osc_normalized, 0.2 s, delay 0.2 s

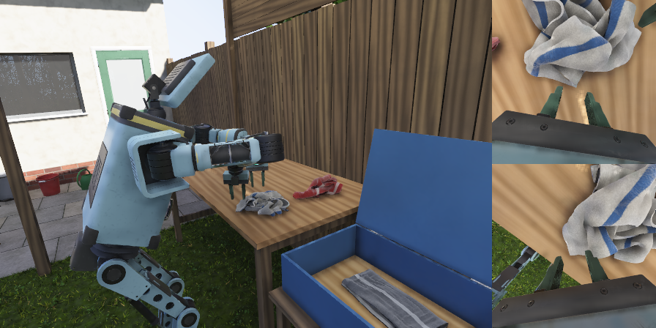R 406 -45 276, 5 6 -100, 79 -61 0, 42. L 559 28 278, -4 -8 -100, -88 47 0, 43. Base. Camera -129 -1114 776, 46 84 -28, 87 -50 -6

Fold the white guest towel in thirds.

[0.000, 0.001, -0.028, 0.000, 0.000, 0.000, 0.23, 0.001, -0.009, -0.031, 0.000, 0.000, 0.000, 0.22, 0.000, 0.000, 0.000]
